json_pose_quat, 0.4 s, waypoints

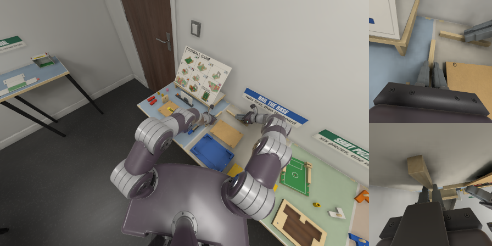R 626 -326 25, 50 58 -64, -76 65 0, 13. L 588 -141 31, 60 -49 -64, -63 -78 0, 13. Base. Camera 13 7 807, 54 7 -84, 14 -99 0
{"right": {"position": [0.626, -0.326, 0.025], "rotation": [0.383, -0.379, 0.823, 0.178], "gripper": 0.013}, "left": {"position": [0.588, -0.141, 0.031], "rotation": [0.143, 0.853, -0.302, 0.402], "gripper": 0.013}, "base": [0.000, 0.000, 0.000]}

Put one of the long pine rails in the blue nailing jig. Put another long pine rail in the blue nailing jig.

{"right": {"position": [0.620, -0.326, 0.057], "gripper": 0.000}, "left": {"position": [0.582, -0.142, 0.063], "rotation": [0.141, 0.851, -0.303, 0.404], "gripper": 0.007}}
